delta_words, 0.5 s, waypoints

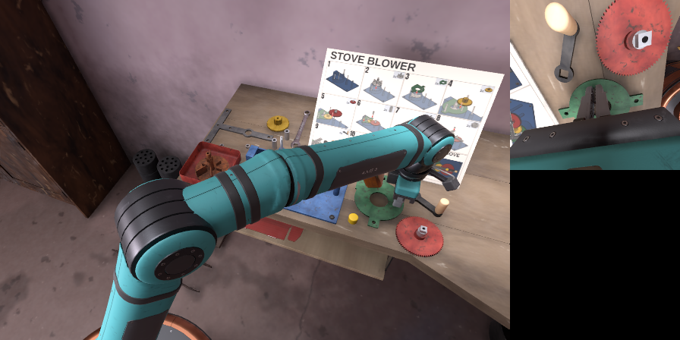R 315 758 493, 0 100 0, -38 0 -93, 5. Camera 1583, -6 77 63, 100 7 0

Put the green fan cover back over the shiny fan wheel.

R left 56 up 113 away 18 tipaway 0 close 5
